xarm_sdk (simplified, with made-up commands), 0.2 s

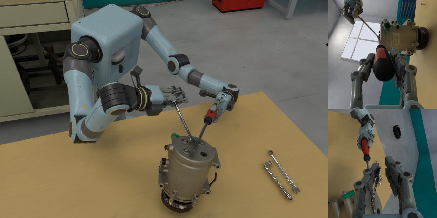R 599 -344 311, 44 81 -39, 54 11 84, 13. L 662 -199 159, -5 -97 22, -5 -22 -97, 30. Camera 851 -938 824, -35 67 -65, 88 47 1
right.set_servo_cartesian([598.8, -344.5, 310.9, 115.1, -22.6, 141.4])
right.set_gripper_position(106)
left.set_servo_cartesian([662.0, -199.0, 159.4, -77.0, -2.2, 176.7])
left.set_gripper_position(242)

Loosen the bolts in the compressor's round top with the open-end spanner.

right.set_servo_cartesian([598.5, -340.7, 309.2, 114.6, -22.5, 142.1])
left.set_servo_cartesian([662.0, -199.3, 159.4, -77.7, -2.3, 176.6])
left.set_gripper_position(8)
